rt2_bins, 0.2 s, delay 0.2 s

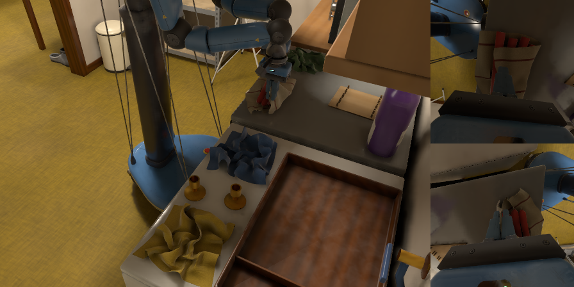R 477 -125 925, 1 0 -100, -100 1 -1, 7. L 427 24 924, 0 1 -100, 100 8 0, 0. Base. Camera 757 -1108 1610, -33 66 -67, 89 45 0

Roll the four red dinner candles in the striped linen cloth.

0 128 128 128 128 128 128 244 115 123 122 128 128 128 255 128 128 128
